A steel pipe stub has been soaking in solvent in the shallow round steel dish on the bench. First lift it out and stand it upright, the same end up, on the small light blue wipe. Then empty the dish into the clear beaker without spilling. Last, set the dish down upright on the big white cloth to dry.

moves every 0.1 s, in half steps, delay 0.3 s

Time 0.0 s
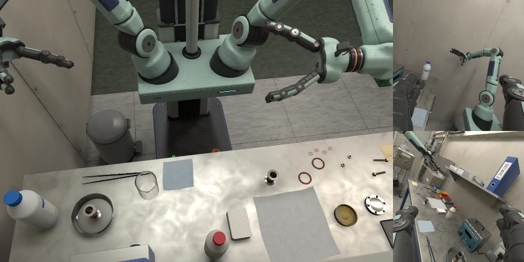C559 R401644379586507449457456421153t500408677i515590678m485590678e408602460 L553631380400507500497458591152t500592677i515409678m485409678e602605464

hold
R503502494t500504500i500497500m500497500 L502496502
R506506487504502501500t500507500i500493500m500493500 L505492509500498500500
R509514473506502501500t500510500i500490500m500490500 L512484518500496500500
R515522462510502503500t500510500i500490500m500490500 L519474527500494500500
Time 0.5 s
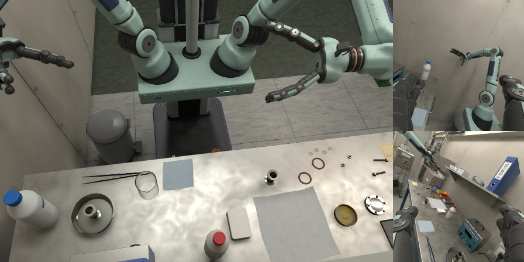C559 R401644379586507449457456421153t500408677i515590678m485590678e408602460 L553631380400507501498458591152t500592677i515409678m485409678e602605464

R521532446514504504500t500509500i500490500m500490500 L526464534500494500500
R525540433515508506500t500507499i500490499m500490499 L531456542500492500500
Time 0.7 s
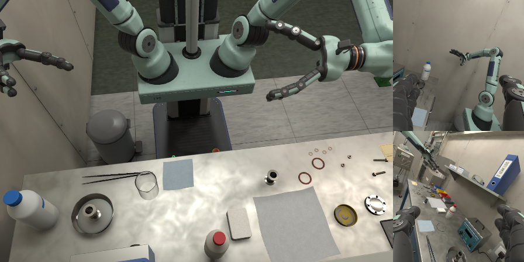C559 R401645377585508448456458421148t500414677i515585679m485585679e408602460 L554630381400507499497458591152t500592677i515409678m485409678e601604465

R530546423519512506500t500506499i500490499m500490499 L531456542500492500500
R532552419521514507500t500506500i500490500m500490500 L527462538500494500500
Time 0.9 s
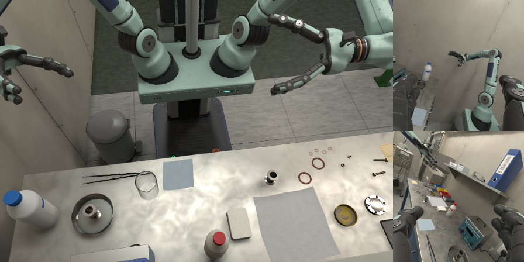C559 R403648372585511449456460419135t500421677i515578679m485578679e407602458 L556626385400507497494458591152t500592677i515409678m485409678e601603469

R533556417523516509500t500507500i500490500m500490500 L521472527500496500500
R530558419523518511500t500508500i500489500m500489500 L512480516500498500500
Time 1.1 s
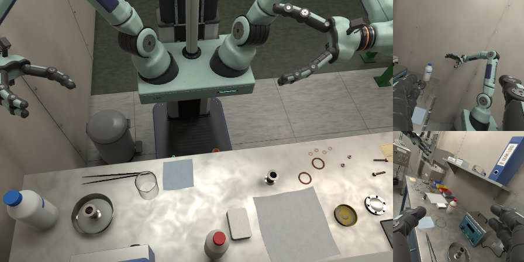C559 R406653364584516447455464418124t500425677i515571678m485571678e407603456 L559622389400507493491458590152t500592677i515409678m485409678e599602475

R530558423523522511500t500508500i500488500m500488500 L507488509
R529560427525524511500t500508500i500488500m500488500
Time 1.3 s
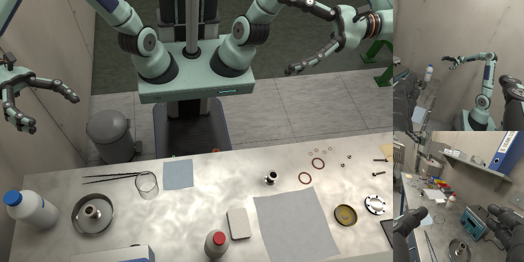C559 R410659355581522445452470417114t500429677i515565678m485565678e406603454 L562618393401507491489458590152t500592677i515409678m485409678e598601480

R527562433525526513500t500508500i500488500m500488500
R526560441522528515500t500509500i500489500m500489500
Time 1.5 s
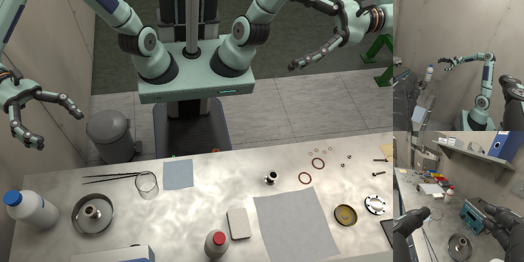C559 R413665347577530443448475418102t500434677i515558678m485558678e406604451 L563616394401507490488458590152t500592677i515409678m485409678e597600482

R522558450522530515500t500509500i500489500m500489500
R519556458520530515500t500509500i500495500m500495500
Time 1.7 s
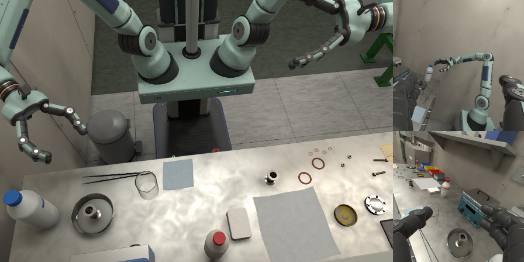C559 R416672339571538440443481420090t500439677i515551678m485551678e406604449 L563616395401507490488458590152t500592677i515409678m485409678e597600482

R516554466518530514500t500509500i500495500m500495500
R514552471520530517500t500510500i500496500m500496500
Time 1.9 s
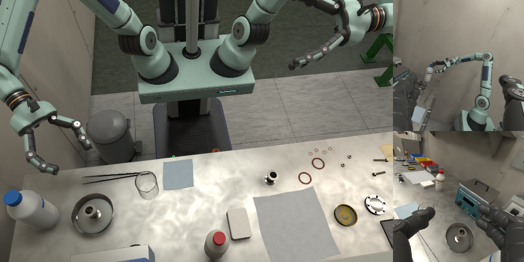C559 R419679333563546437436484425078t500444677i515545678m485545678e407604448 L563616395401507491488458590152t500592677i515409678m485409678e597600482

R513548479520532517500t500511500
R512548483518532516500t500504499i500496499m500496499
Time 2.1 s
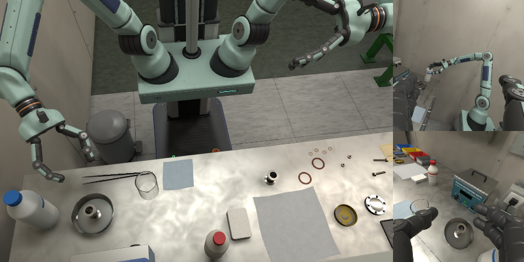C559 R420685328554554435429486431069t500449677i515541678m485541678e408604447 L563616395401507491488458590152t500592677i515409678m485409678e597600482

R507542489514528514500t500513498i500488498m500488498
R505534495511522511500t500502500i500499500m500499500
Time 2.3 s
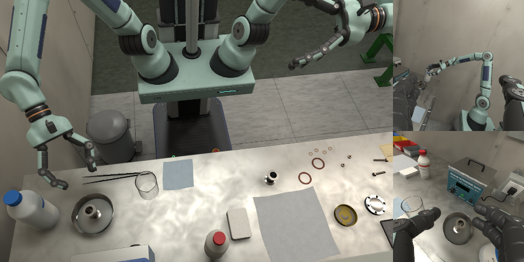C559 R422691325543561434423487438061t500455677i515538678m485538678e409603446 L563616395401507491489458590152t500592677i515409678m485409678e597600482

R502528498511520511500t500506500i500497500m500497500
R502526498509518511500t500497501i500506501m500506501 L500500502
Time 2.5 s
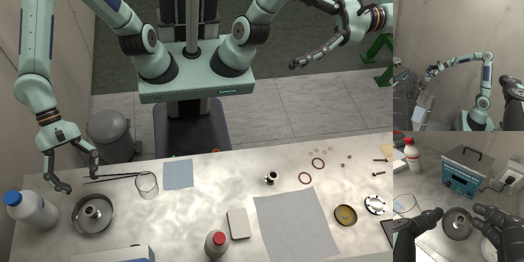C559 R423696324533567434417487446054t500459676i515536678m485536678e410603446 L563616395401507491489458590152t500592677i515409678m485409678e597600482

R502522498507516509500
R502520500507516507500
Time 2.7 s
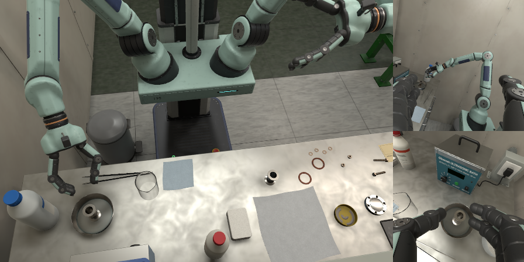C559 R423700323525571434414486452046t500464676i515532677m485532677e411603445 L563616395401507491489458590152t500592677i515409678m485409678e597600482

R502520502507514507500
R502518502507514507500
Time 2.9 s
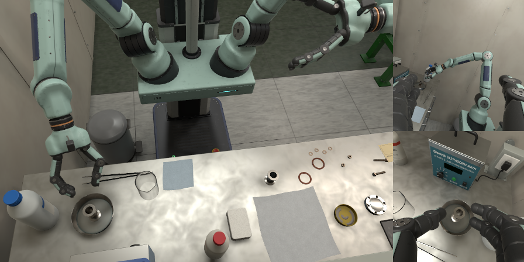C559 R423702323518574435411484457048t500464676i515534678m485534678e413603443 L563616395401507491489458590152t500592677i515409678m485409678e597600482

R500518502507514507500
R500518502507514507500
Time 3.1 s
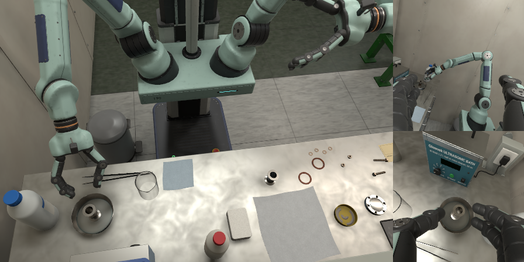C559 R423704323513576436410482461052t500462676i515536678m485536678e414602442 L563616395401507491489458590152t500592677i515409678m485409678e597600482

R500516502505512507500
R500512502503510506500
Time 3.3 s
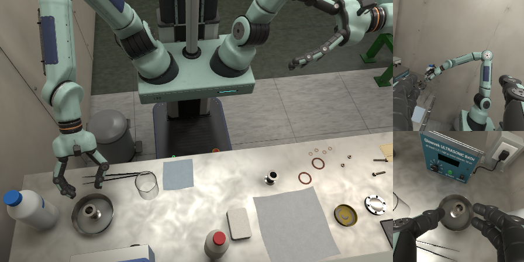C559 R423706323508577437408481465052t500462677i515537678m485537678e417602441 L563616395401507491489458590152t500592677i515409678m485409678e597600482

Re517498492
hold
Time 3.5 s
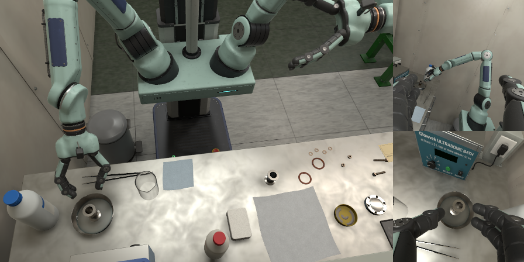C559 R423708324503579439407480469052t500462677i515537678m485537678e421601439 L563616395401507491489458590152t500592677i515409678m485409678e597600482

R498500500502502500500
hold
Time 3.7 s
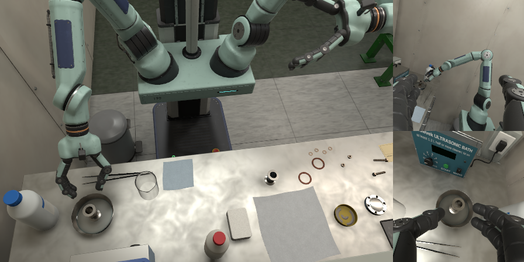C559 R423709324500580439407478471052t500462677i515537678m485537678e424601438 L563616395401507491489458590152t500592677i515409678m485409678e597600482

hold
R501510494
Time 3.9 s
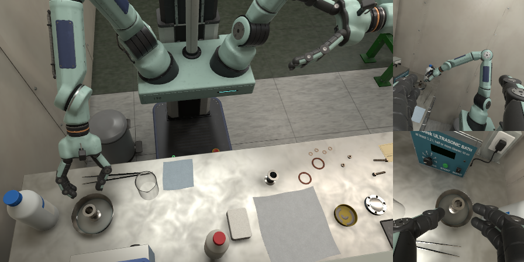C559 R423709324500580440407478472052t500462677i515537678m485537678e425600437 L563616395401507491489458590152t500592677i515409678m485409678e597600482

R500520486
R501538476
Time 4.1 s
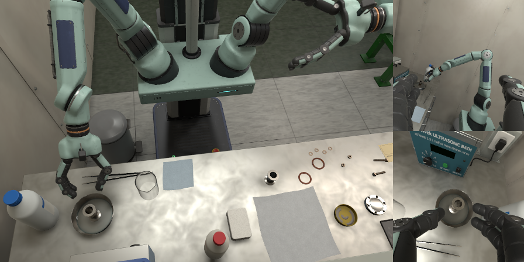C559 R423709324499580440407478472052t500462677i515537678m485537678e425600437 L563616395401507491489458590152t500592677i515409678m485409678e597600482

R502550466
R501554464
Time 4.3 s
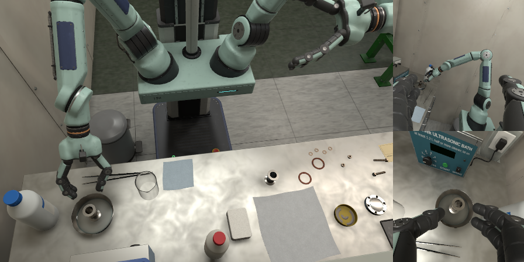C559 R423710323499580440407478472052t500462677i515537678m485537678e425601436 L563616395401507491489458590152t500592677i515409678m485409678e597600482

R500552466
R500544472
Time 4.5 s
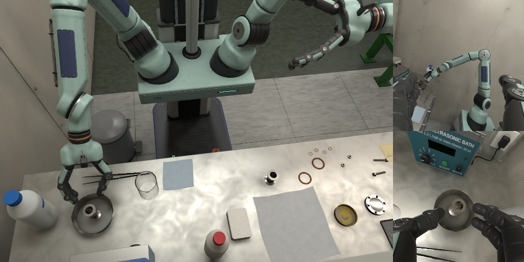C559 R423715320499580440407478472052t500462677i515537678m485537678e426602432 L563616395401507491488458590152t500592677i515409678m485409678e597600482

R501534476
R500524484
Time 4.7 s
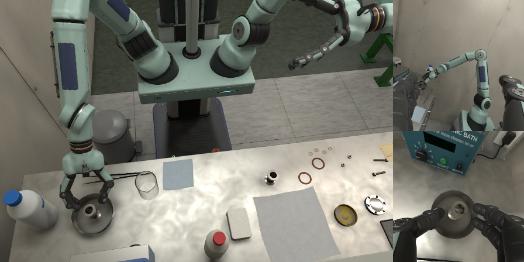C559 R423721316499580441407478472052t500462677i515537678m485537678e427605425 L563616395401507491488458590152t500592677i515409678m485409678e597600482

R499514490
hold
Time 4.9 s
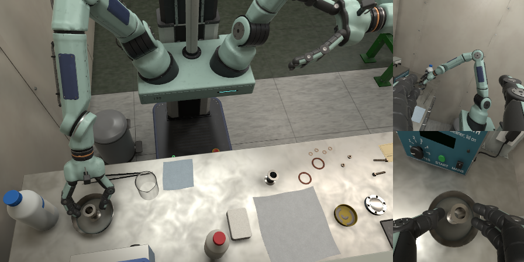C559 R423726313499580441407478472052t500462677i515537678m485537678e427608420 L563616395401507491488458590152t500592677i515409678m485409678e597600482

hold
hold
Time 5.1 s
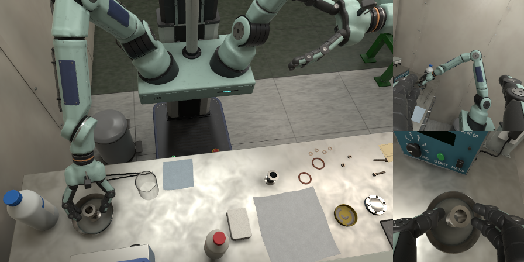C559 R424728311499580440407478472052t500462677i515537678m485537678e427609417 L563616395401507491488458590152t500592677i515409678m485409678e597600482

Rt500507501m500496501
hold
Rt500507500m500495501
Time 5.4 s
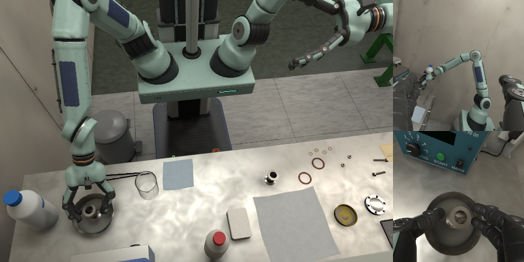C559 R424728311499580440407478472052t500462677i515537678m485537678e427610416 L563616395401507491489458590152t500592677i515409678m485409678e597600482

R500500500t500509499m500494500
Rt500509499m500494500
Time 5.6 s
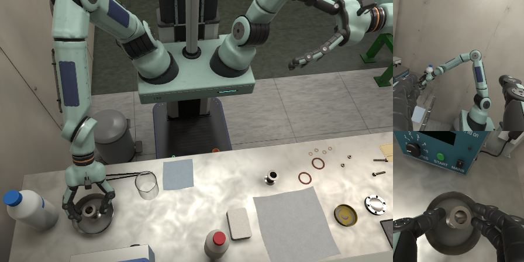C559 R424728311499580440407478472048t500465677i515537678m485535678e427610416 L563616395401507491489458590152t500592677i515409678m485409678e597600482

Rm500494500
Rm500494500
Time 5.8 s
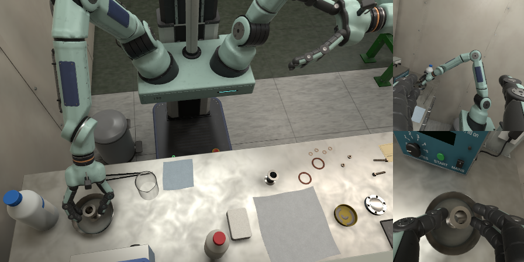C559 R424728311499580440407478472043t500470677i515537678m485532679e427610416 L563616395401507491489458590152t500592677i515409678m485409678e597600482

Rm500493499
Rm500493499
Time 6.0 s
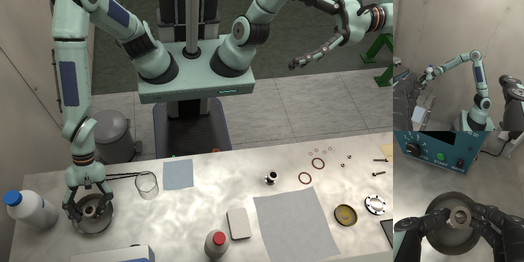C559 R424728311499580440407478472035t500476676i515537678m485529679e427610416 L563616395401507491489458590152t500592677i515409678m485409678e597600482

Rt500502500m500493499
hold
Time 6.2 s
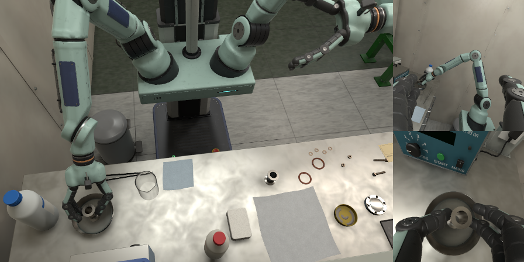C559 R424728311499580440407478472032t500477676i515537678m485526679e427610416 L563616395401507491489458590152t500592677i515409678m485409678e597600482

Rt500504500
Rt500505500
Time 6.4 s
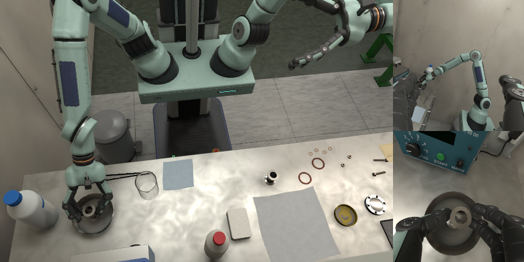C559 R424728311499580440407478472031t500477677i515537678m485524679e427610416 L563616395401507491489458590152t500592677i515409678m485409678e597600482

R500492500t500506499
R500478500
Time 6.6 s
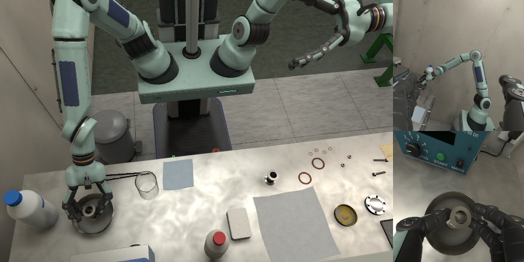C559 R423728311499580440407478472031t500477677i515537678m485523679e427610416 L563616395401507491489458590152t500592677i515409678m485409678e597600482

R500460500
R502444502500498500500
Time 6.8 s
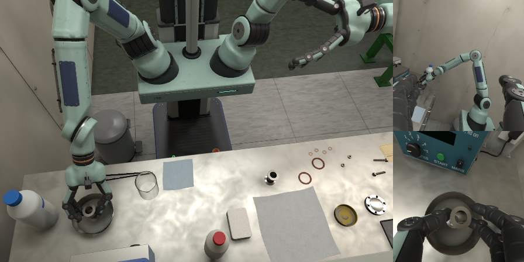C559 R424728311499580440407478472030t500478678i515537678m485524679e427610416 L563616395401507491489458590152t500592677i515409678m485409678e597600482

R509426505
R517412508500496500500
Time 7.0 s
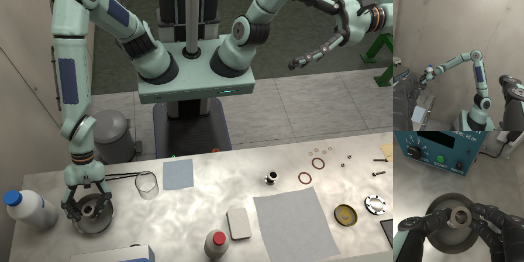C559 R423725311499580440407478472030t500478677i515537678m485524680e427609417 L563616395401507491489458590152t500592677i515409678m485409678e597600482

R534410518500494500500
R549420528500494500500e498476562
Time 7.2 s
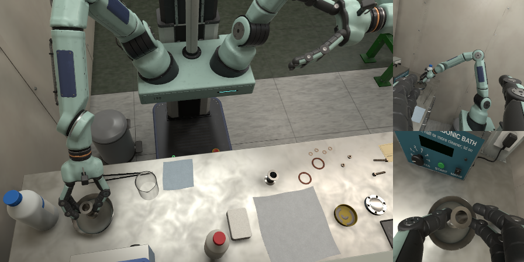C559 R424719312500580440407478471030t500478677i515537678m485524680e427607421 L563616395401507491489458590152t500592677i515409678m485409678e597600482

R568438537500494500500e492480560
R579456544500492500500
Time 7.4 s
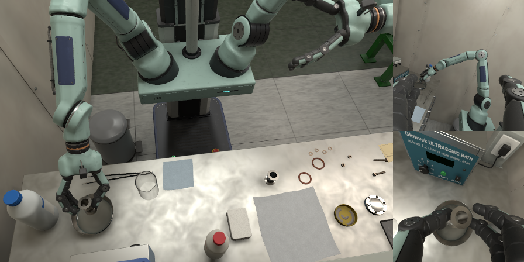C559 R426709313501580440407478470030t500478677i515537678m485524680e427604427 L563616395401507491489458590152t500592677i515409678m485409678e597600482

R587474547500492500500
R590488550502492500500 L500500500
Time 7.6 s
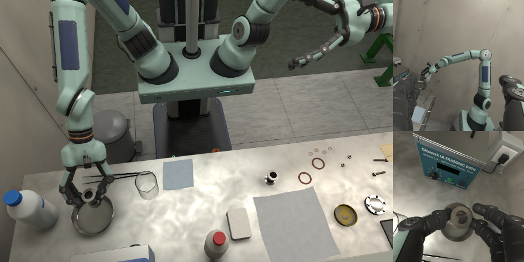C559 R432701316502580440408478468030t500478677i515537678m485524680e427601434 L563616395401507491489458590152t500592677i515409678m485409678e597600482

R592496552502492500500
R590500552500492500500
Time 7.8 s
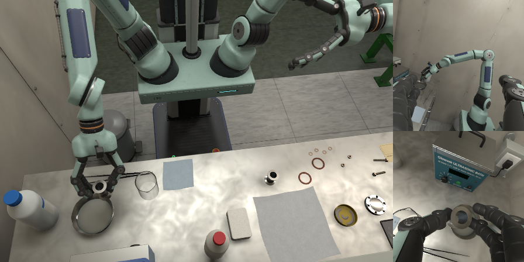C559 R441697321504580440409478465030t500478677i515537678m485524680e426600440 L563616395401507491489458590152t500592677i515409678m485409678e597600482

R590500552500492500500
R590502552500492500500
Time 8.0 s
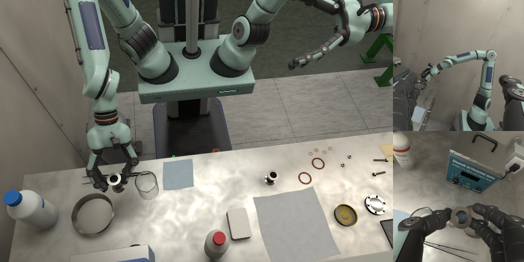C559 R451696327506580440410478462030t500478677i515537678m485524680e426598443 L563616395401507491489458590152t500592677i515409678m485409678e597600482

R590508552500490500500
R587518549502490500500
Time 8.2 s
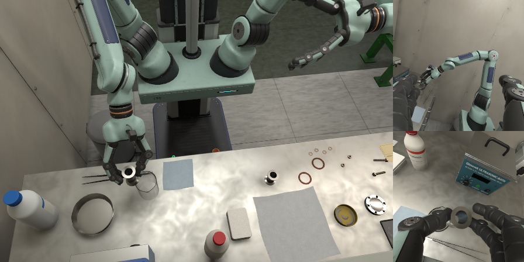C559 R461696333507580440411478460030t500478677i515537678m485524680e426598446 L563616395401507491489458590152t500592677i515409678m485409678e597600482

R581536547502492500500
R573552542500492498500
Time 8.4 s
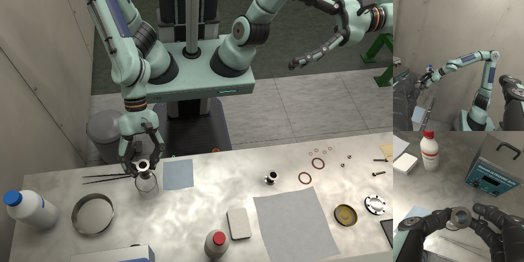C559 R470696338509579440413477457030t500478677i515537678m485524680e427597448 L563616395401507491489458590152t500592677i515409678m485409678e597600482

R555560531500494498500
R536560521500496500500
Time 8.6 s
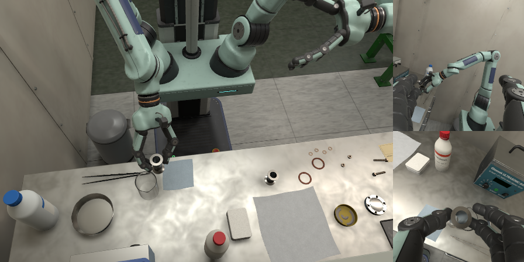C559 R480698343511580441414477454030t500478677i515537678m485524680e430597448 L563616395401507491489458590152t500592677i515409678m485409678e597600482

R521552513500496500500
R511534507
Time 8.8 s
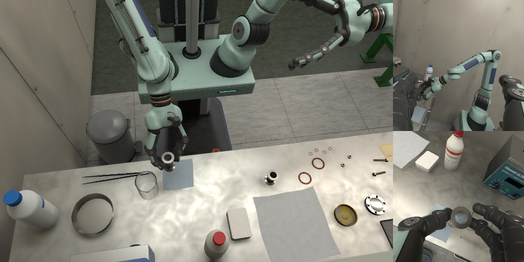C559 R487705348513580441415478452030t500478677i515537678m485524680e436596447 L563616395401507491489458590152t500592677i515409678m485409678e597600482

R503520504
R502516502
